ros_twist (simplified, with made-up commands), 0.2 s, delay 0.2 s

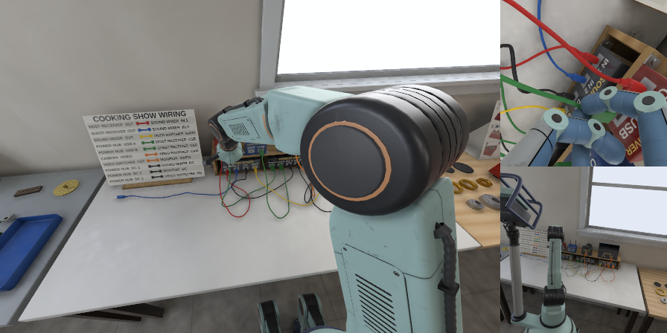R 553 207 130, 38 0 -92, 92 -1 38, 13, tips 0 27 99, 9 1 131, -8 1 131. Base. Head -8 45. Camera 61 199 596, 70 -10 -71, -14 -99 0

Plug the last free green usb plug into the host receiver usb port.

twist: {linear: {x: 0.024, y: -0.012, z: -0.016}, angular: {x: -0.01, y: 0.04, z: 0.03}}
gripper: {position: 0.000}
thumb: {thumb_x: 0.000, thumb_y: 0.000, thumb_z: 0.000}
index: {index_x: 0.000, index_y: 0.000, index_z: 0.000}
middle: {middle_x: 0.000, middle_y: 0.000, middle_z: 0.000}
cmd_vel: {linear: {x: 0.000, y: 0.000}, angular: {z: 0.00}}
head: {pan: 0.00, tilt: 0.00}
